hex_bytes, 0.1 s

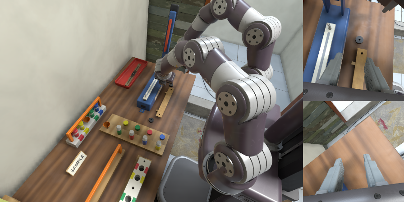R 244 647 859, 20 92 34, 68 12 -73, 42. L 129 622 705, 21 81 54, 93 0 -37, 47. Base. Camera 730, 6 75 66, 100 -8 0

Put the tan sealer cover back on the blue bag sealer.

7FE8047FD8008008008E679486785D800800800810800800800
